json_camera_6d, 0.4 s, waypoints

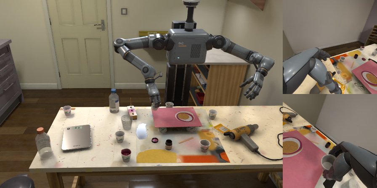R 96 62 1471, 9 89 45, 19 43 -88, 43, tips 17 16 123, 26 75 124, 6 75 124, -13 41 62. L 625 -22 1372, -62 65 43, 10 -48 87, 96, tips 17 13 122, 29 -106 123, 6 -107 125, -18 -107 121. Base. Camera 1683, 1 -88 -48
{"right": {"position": [0.096, 0.062, 1.471], "rotation": [0.977, -0.169, 0.128, 0.190, 0.429, -0.883], "gripper": 0.043, "thumb": [0.017, 0.016, 0.123], "index": [0.026, 0.075, 0.124], "middle": [0.006, 0.075, 0.124], "ring": [-0.013, 0.041, 0.062]}, "left": {"position": [0.625, -0.022, 1.372], "rotation": [-0.775, -0.586, -0.236, 0.097, -0.480, 0.872], "gripper": 0.096, "thumb": [0.017, 0.013, 0.122], "index": [0.029, -0.106, 0.123], "middle": [0.006, -0.107, 0.125], "ring": [-0.018, -0.107, 0.121]}, "base": [0.000, 0.000, 0.000]}

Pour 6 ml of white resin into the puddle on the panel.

{"right": {"position": [0.193, 0.077, 1.474], "rotation": [0.930, -0.195, 0.312, 0.367, 0.433, -0.823], "gripper": 0.028, "thumb": [0.017, 0.020, 0.123], "index": [0.026, 0.074, 0.124], "middle": [0.006, 0.073, 0.124], "ring": [-0.013, 0.041, 0.062]}, "left": {"position": [0.625, -0.022, 1.372], "rotation": [-0.774, -0.587, -0.236, 0.098, -0.480, 0.872], "gripper": 0.096, "thumb": [0.017, 0.013, 0.122], "index": [0.029, -0.106, 0.123], "middle": [0.006, -0.107, 0.125], "ring": [-0.018, -0.107, 0.121]}, "base": [0.000, 0.000, 0.000]}
